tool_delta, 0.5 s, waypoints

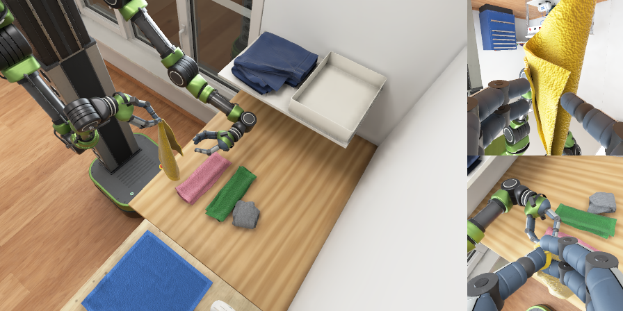R -225 811 627, 74 66 13, -1 20 -98, 0, tips 0 -4 144, 12 4 147, -12 1 145. L -97 1043 677, -97 14 -18, 17 -11 -98, 30, tips 0 24 146, 12 -23 146, -12 -22 147. Base. Camera 1241, 4 85 52, 100 -5 0

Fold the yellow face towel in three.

R500500500500500500500t500527482i500474484m500479488 L500500500500500501501t500501500i500499500m500499500 B501500500
